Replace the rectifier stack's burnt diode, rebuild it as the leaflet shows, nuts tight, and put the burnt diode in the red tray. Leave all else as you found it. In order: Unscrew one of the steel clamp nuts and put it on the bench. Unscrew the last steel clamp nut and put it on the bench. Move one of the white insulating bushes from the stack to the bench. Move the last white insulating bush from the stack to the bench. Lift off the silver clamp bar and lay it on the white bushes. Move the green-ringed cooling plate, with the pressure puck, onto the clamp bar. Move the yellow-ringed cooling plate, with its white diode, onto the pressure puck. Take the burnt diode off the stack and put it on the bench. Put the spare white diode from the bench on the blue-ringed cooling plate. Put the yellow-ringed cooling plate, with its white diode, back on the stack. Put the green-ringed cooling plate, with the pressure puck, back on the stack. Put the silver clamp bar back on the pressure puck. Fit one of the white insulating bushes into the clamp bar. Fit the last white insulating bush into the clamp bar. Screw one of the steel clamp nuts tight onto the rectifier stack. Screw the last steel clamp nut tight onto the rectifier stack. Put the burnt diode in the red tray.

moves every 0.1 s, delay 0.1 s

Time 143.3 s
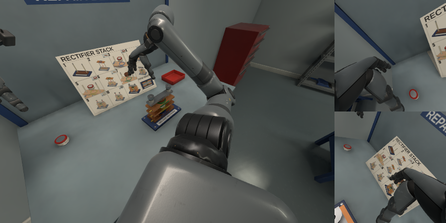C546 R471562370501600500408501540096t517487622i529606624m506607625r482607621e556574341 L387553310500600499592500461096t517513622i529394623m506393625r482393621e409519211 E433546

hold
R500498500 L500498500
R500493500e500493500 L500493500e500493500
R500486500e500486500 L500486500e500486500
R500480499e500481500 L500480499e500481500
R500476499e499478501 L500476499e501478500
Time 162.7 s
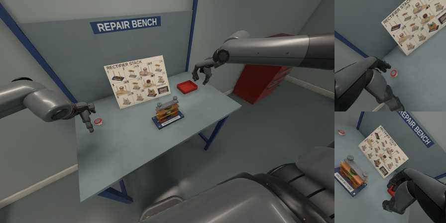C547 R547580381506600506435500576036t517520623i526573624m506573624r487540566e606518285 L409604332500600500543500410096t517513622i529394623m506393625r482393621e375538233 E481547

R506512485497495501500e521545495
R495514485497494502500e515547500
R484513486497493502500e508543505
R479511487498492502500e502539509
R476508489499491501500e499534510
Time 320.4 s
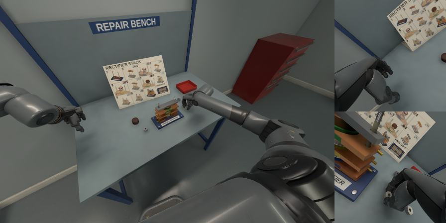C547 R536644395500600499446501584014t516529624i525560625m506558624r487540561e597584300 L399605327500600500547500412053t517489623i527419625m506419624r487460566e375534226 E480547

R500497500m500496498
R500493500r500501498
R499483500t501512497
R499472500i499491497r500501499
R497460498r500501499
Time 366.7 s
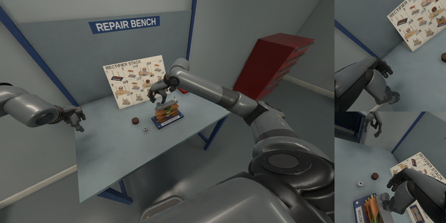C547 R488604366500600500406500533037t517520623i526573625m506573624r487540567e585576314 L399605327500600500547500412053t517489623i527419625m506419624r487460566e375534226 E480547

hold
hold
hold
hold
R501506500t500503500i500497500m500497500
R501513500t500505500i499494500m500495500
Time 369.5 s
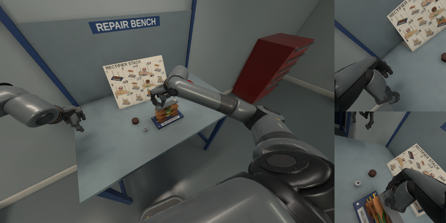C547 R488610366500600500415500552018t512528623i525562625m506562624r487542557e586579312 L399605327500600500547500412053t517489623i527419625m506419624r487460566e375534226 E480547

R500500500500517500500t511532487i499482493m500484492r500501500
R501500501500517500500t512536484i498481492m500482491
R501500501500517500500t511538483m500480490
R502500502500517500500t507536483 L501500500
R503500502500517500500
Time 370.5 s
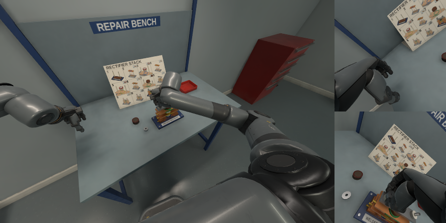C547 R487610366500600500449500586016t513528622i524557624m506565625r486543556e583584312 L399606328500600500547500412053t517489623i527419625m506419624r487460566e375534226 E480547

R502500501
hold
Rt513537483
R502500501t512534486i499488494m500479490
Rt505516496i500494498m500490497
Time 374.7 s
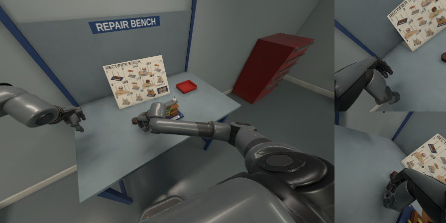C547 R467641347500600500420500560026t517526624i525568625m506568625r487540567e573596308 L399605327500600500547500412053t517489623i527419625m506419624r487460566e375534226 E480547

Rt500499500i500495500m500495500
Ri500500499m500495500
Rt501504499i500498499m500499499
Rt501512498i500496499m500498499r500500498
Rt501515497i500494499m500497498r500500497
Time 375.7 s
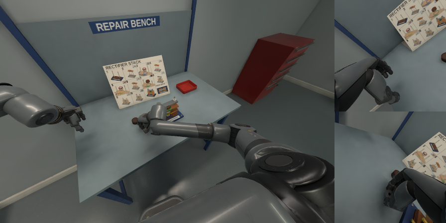C547 R467643347500600500420500560020t516528623i525565625m506563624r487540562e573597307 L399605327500600500547500412053t517489623i527419625m506419624r487460566e375534226 E480547

R500483500r500500497
R501473500
R503462502
R505455503r500501498
R509452506t502512497i499492498
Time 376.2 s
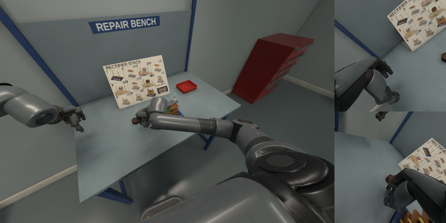C547 R467630347499600500420499560020t516528623i525565625m506563624r487540558e574594310 L399605327500600500547500412053t517489623i527419625m506419624r487460566e375534226 E480547

R513453510r500501499
R519456515500497500500t502514497i499491498m500494498r500502499
R524461518500493499500t502516496
R528469520500489499500
R529476522499485500500i499490497
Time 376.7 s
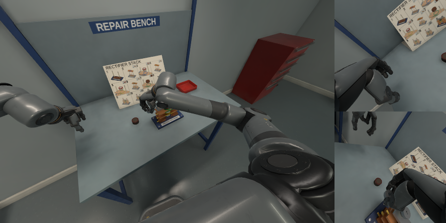C547 R477607355500600500416500554019t517529624i525565625m506563624r486543556e580583314 L399605327500600500547500412053t517489623i527419625m506419624r487460566e375534226 E480547

R532483525499483500500
R535487527500482500500
R538492529500483500500
R540495530500484500500
R539498530500484500500
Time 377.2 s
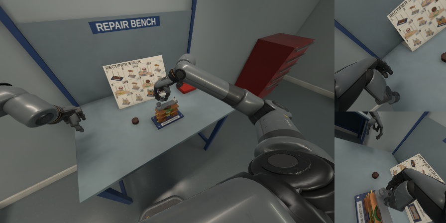C547 R495600369500600500403500526019t516529624i525565625m506563624r486543556e588573313 L399605327500600500547500412053t517489623i527419625m506419624r487460566e375534226 E480547

R537499528500485500500
R530499523500488500500
R521499516500492500500
R511500508500496500500
hold
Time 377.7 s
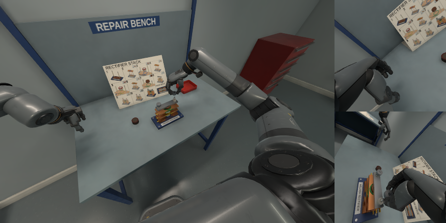C547 R511599381499600499400499504019t516529624i525565625m506563624r486543556e589570314 L399605327500600500547500412053t517489623i527419625m506419624r487460566e375534226 E480547

R500500500501500499500
hold
hold
hold
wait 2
R500502500499500501500
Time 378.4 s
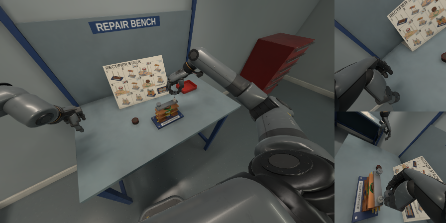C547 R511600381500600500400500504019t516529624i525565625m506563624r486543556e588570315 L399605327500600500547500412053t517489623i527419625m506419624r487460566e375534226 E480547

R501505500498500501500
R501506500e501498500
R501505500499500500500
R500504499
R500505499499500501500
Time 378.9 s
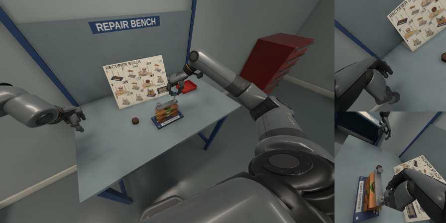C547 R512602381499600498400499504019t516529624i525565625m506563624r486543556e589570314 L399605327500600500547500412053t517489623i527419625m506419624r487460566e375534226 E480547

R500505500
R500505500
R500505499
R500505499
R500505500
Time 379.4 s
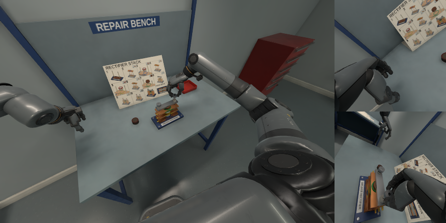C547 R512605381498600497400498504019t516529624i525565625m506563624r486543556e589571314 L399605327500600500547500412053t517489623i527419625m506419624r487460566e375534226 E480547

R500505500
R500505500
R500505500
R500505500
R500504500
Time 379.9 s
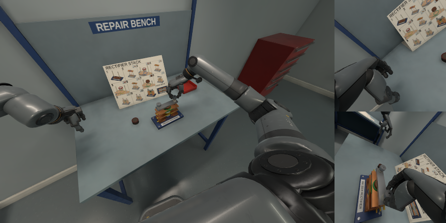C547 R512608381498600497400498504019t516529624i525565625m506563624r486543556e588573314 L399605327500600500547500412053t517489623i527419625m506419624r487460566e375534226 E480547

R500500500
hold
R500500500
hold
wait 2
R500500500500522499500
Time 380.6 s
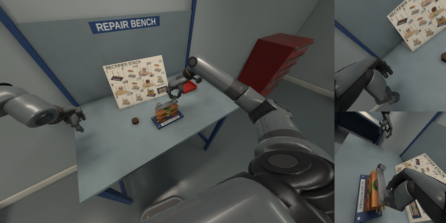C547 R512608381498600497400498504019t516529624i525565625m506563624r486543556e588573314 L399605327500600500547500412053t517489623i527419625m506419624r487460566e375534226 E480547

R500500499500544499500
R500500498500552501500
R500501498500552501500
R499501499500552501500e504510492
R499501499501551501500
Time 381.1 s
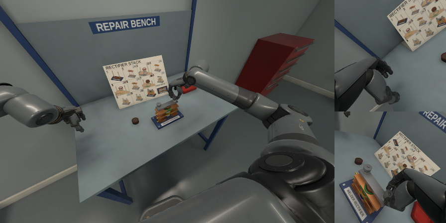C547 R512608381497600498426499567019t515529623i525565625m506563625r486543556e598572307 L399605327500600500547500412053t517489623i527419625m506419624r487460566e375534226 E480547

R499500499501534500500
R499500499501513500500
hold
R500500500500500500500t504515496i499489497
Rt504512497i499491497m500496498
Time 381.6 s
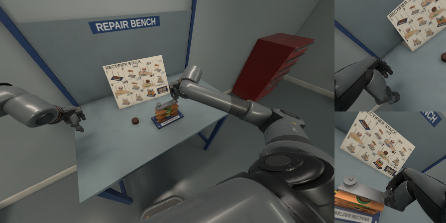C547 R511608381496600502467497594019t515529623i525565625m506563625r486543556e596577306 L399605327500600500547500412053t517489623i527419625m506419624r487460566e375534226 E480547

R499500500499500498500t501505499i500497499m500498499
R499500501499500496500t499500500i500501500m500501500
R498501503499500496500t499499500i500501500m500501500
R498501504t500499500i500502500m500502500
R499501506t500499499i500503500m500503500
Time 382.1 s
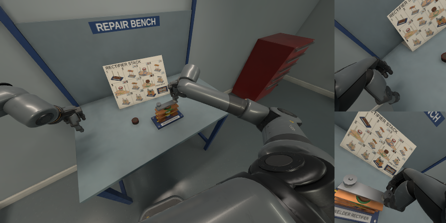C547 R511608381500600500467500594022t515526624i525565625m506564624r486543556e594576308 L399605327500600500547500412053t517489623i527419625m506419624r487460566e375534226 E480547

R498501507t501498499i500505500m500506500r500500501
R493501506500497500500t502499499r500499505
R487501504500494500500t502502499r500497506
R485501506500493501500t503506500r500498507
R487500511501493501500t504509500r500499505
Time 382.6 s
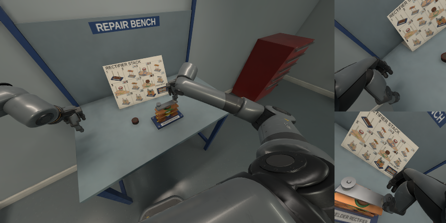C547 R508608383501600500463501593038t514516623i526571625m506570624r487541560e591577311 L399605327500600500547500412053t517489623i527419625m506419624r487460566e375534226 E480547

R493500514501492500500t503512499r500500504
R499500516500492500500t500513499
R507501514500492500500t498511498
R512500510501492500500t496505499
R515500503501492500500t497501500 L502499500
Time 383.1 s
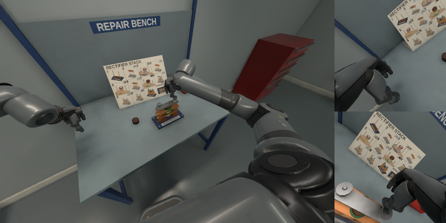C547 R506608389501600500451501587026t520528623i526571625m506570624r487540566e588576313 L399605327500600500547500412053t517489623i527419625m506419624r487460566e375534226 E480547

R515500496500493500500t497497501
R510500490500493500500t498495501
R505501486500492500500t499492501 L499500499
R499501483500492500500t500489502
R494501482499492500500t502488502
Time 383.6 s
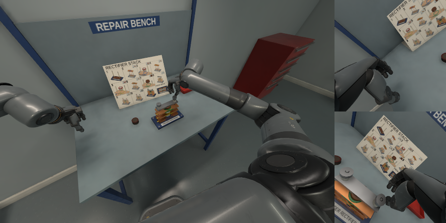C547 R511608387501600501438500578023t513531622i526571625m506570624r487540566e594574308 L399605327500600500547500412053t517489623i527419625m506419624r487460566e375534225 E480547

R487500484499492501500t505490502
R483500489500492501500t507495501
R481500497500492500500t506500500
R482500505500492500500t505504500
R488500510500493500500t502506500
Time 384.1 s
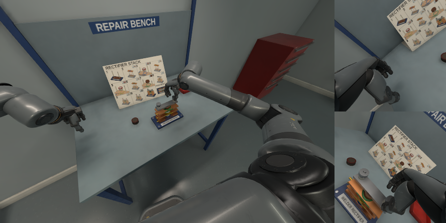C547 R506609382500600500428500569039t518515624i526571625m506570624r487540566e593574310 L399605327500600500547500412053t517489623i527419625m506419624r487460566e375534226 E480547

R495500513500493500500t500509500
R502500514500493500500t498509499
R508500514500492500500t495507499
R513501509500492500500t494503499
R517501503500492500500t493499500 L502500502
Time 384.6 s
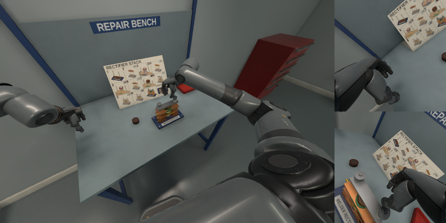C547 R503608387501600500419501559027t523527623i526571625m506570624r487540566e588574314 L399605327500600500547500412053t517489623i527419625m506419624r487460566e375534226 E480547

R517501496501492500500t494495501 L503499501
R514501490500492500500t495491501
R509502485500493500500t498488502
R502502482500493500500t501487502
R493501481499492500500t504490502 L499499498
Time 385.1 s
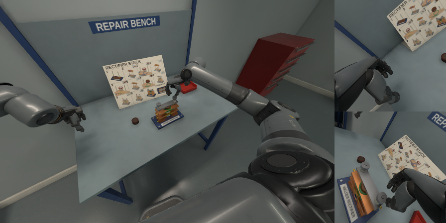C547 R510608385500600501412500547027t511527622i526571625m506570624r487540566e592572311 L399605327500600500547500412053t517489623i527419625m506419624r487460566e375534226 E480547

R488499485499492500500t506495501
R483499491500492500500t505500500 L498501499
R483500499500492500500t504504500 L498501500
R486501506500492500500t502506500
R489500510500492500500t499509499
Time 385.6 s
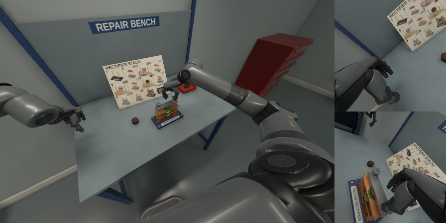C547 R503609380500600500405500532041t520513624i526571625m506570624r487540566e589573313 L399605327500600500547500412053t517489623i527419625m506419624r487460566e375534226 E480547

R495500514500492500500t497511499
R502500516501493500500t494510499 L501501501
R510501514500493500500t493504499
R515502509500492500500t494499500
R517501502500492500500t496497500e504494500 L502499501
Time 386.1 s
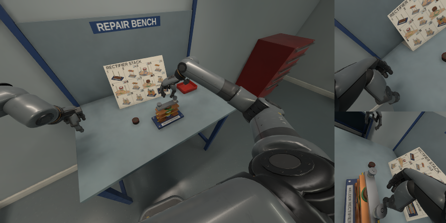C547 R503609385500600500402500519025t517530622i526571625m506570624r487540566e584573316 L399605327500600500547500412053t517489623i527419625m506419624r487460566e375534225 E480547

R518500495500492500500t497494501
R515500488500492500500t500492501
R510501484500493500500t502491502
R505501487499496499500t505493501
R500500493499498500500t506497501 L499499498
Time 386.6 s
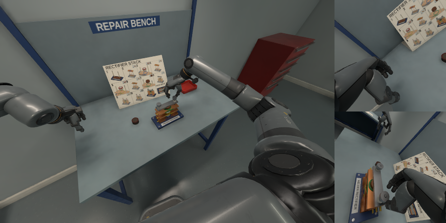C547 R509609382500600500400500505033t512521623i526571625m506570624r487540566e588571314 L399605327500600500547500412053t517489623i527419625m506419624r487460566e375534226 E480547

Rt505500500
R499500500500500500500
R499500500t502502500
R497500494t502504500
R493500488t501505500
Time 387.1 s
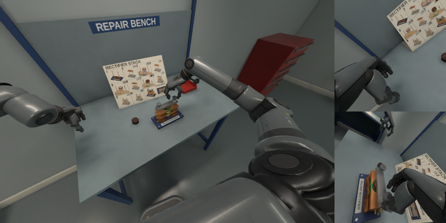C547 R509609381500600500400500504036t517518624i526571625m506570624r487540566e588571314 L399605327500600500547500412053t517489623i527419625m506419624r487460566e375534226 E480547

R488500488t501506499
R483500493t501508499
R482500502t500509499
R484500510t499509499
R491500516t498506499
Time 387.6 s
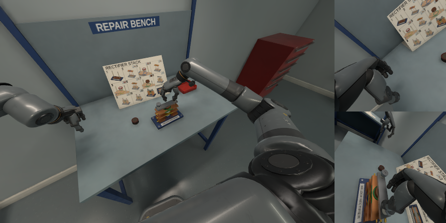C547 R503609377500600500400500504033t520521624i526571625m506570624r487540566e587572315 L399605327500600500547500412053t517489623i527419625m506419624r487460566e375534226 E480547

R499501518t496502499
R507500515t498498500
R513500511t498496501
R517500505t499495501
R519501498t499492501 L501500500
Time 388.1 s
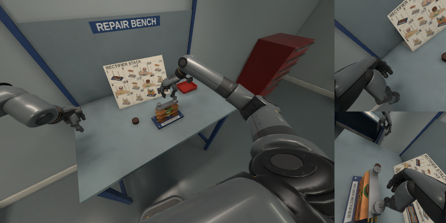C547 R504609385500600500400500504024t516530622i526571625m506570624r487540566e583572318 L399605327500600500547500412053t517489623i527419625m506419624r487460566e375534226 E480547

R517501490t501490502
R511501484t502490502
R503500481t505493501
R493499481t505498501
R486500487t504501500
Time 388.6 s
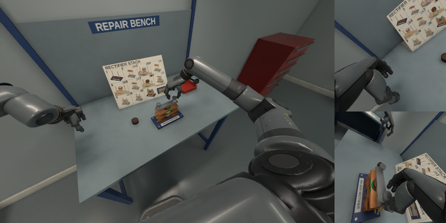C547 R509609380500600500400500504036t515518624i526571625m506570624r487540566e588572314 L399605327500600500547500412053t517489623i527419625m506419624r487460566e374534226 E480547

R483501495t502503500 L499500500
R483500503t501504499 L499500500
R485500510t499506499
R492500514t497505499
R499500518t494504500 L500501501
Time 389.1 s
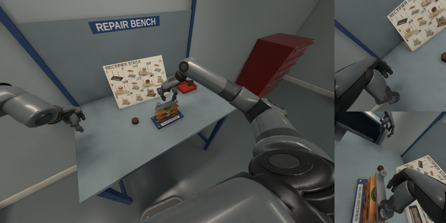C547 R501609378500600500400500504034t522520624i526571625m506570624r487540566e585573316 L399605327500600500547500412053t517489623i527419625m506419624r487460566e375534226 E480547

R507500518t494501500
R514502514t495498500
R518501506t497496500
R520500498t498494501 L502499500
R517500490t500493501
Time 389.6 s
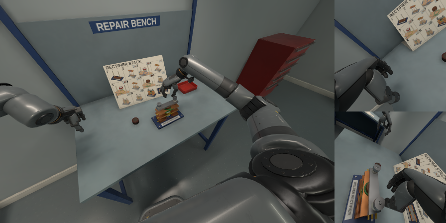C547 R505609385500600500400500504026t515528622i526571625m506570624r487540566e583572317 L399605327500600500547500412053t517489623i527419625m506419624r487460566e375534225 E480547

R512501485t502491502e518496490
R506500487t505495501e512496494
R501500493t506499501 L500499498
Rt504500500
Rt503502500
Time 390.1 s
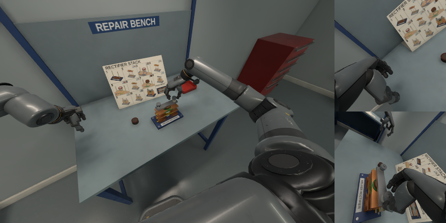C547 R509609381500600500400500504035t516519624i526571625m506570624r487540566e588571314 L399605327500600500547500412053t517489623i527419625m506419624r487460566e374534226 E480547

Rt502503500
R499500500t501504499 L500500499
R501500499t499503499i500495500m500495500
R505501498 L500500500
R506501498t499501500i499495500m500495500
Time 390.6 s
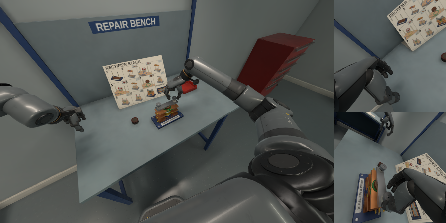C547 R509609381500600500400500504034t518519624i526570625m506569624r487540566e588571314 L399605327500600500547500412053t517489623i527419625m506419624r487460566e375534226 E480547

R504501499i499495500m500495500
Ri499495500m500495500 L500499500
R501500500i499494500m500495500
Ri500496500m500500499
Rt500511498i500496498m500496498
